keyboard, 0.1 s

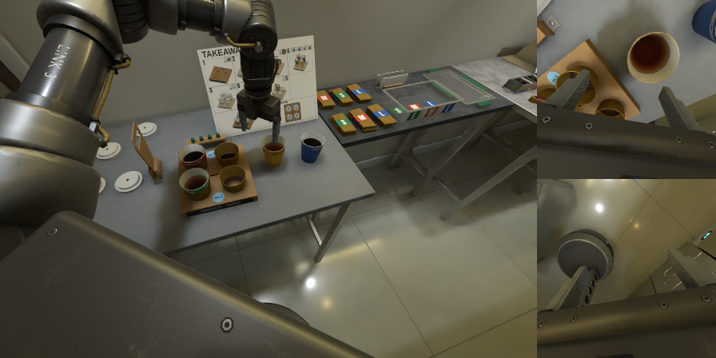R 578 318 -5, 0 100 0, 92 0 -39, 110. L -28 437 510, -1 100 -1, 86 0 -50, 98. Base. Head 23 53. Camera 1378, 0 80 61, 100 0 0

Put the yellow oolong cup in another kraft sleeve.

L> d12 f4 w2
